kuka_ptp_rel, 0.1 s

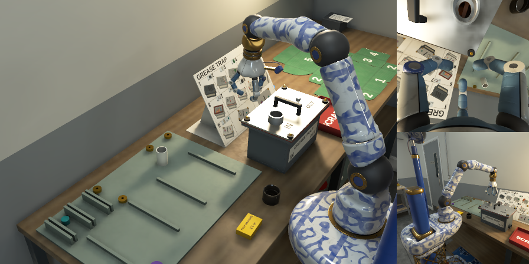R joints 12 28 -11 79 6 74 -104, 538 -173 252, 0 0 -100, 17 99 0, 40, tips 0 -28 133, 25 14 133, -25 14 132. Torso joints 578. Base. Camera -132 975 1057, 50 -64 -59, -79 -61 -1

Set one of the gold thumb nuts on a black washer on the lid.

PTP_REL {A1 -0.20, A2 -0.14, A3 0.00, A4 0.16, A5 -0.10, A6 -0.07, A7 0.21}
GRIP(40.2)
SET_base({forward 0.0, left 2.6, turn_left 0.00})
